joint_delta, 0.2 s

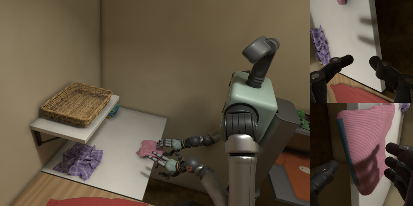R joints -23 21 -40 105 25 -16 8, 411 -78 820, 82 25 -51, 49 15 86, 73, tips 0 -46 145, 23 45 147, 0 44 146, -23 44 147. L joints -24 41 -49 131 41 -44 9, 355 155 897, 70 -14 -70, -68 15 -71, 24, tips 0 22 145, 23 -99 132, 0 -20 146, -23 -102 129. Torso joints 865. Base. Camera 207 936 1833, 24 -81 -53, -92 -36 13

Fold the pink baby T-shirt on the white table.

R522489503488490487502501t500500500i500500500m500500500r500501500 L500500500500500500500501t500500500i500496496m500500500r500500500 B500500500
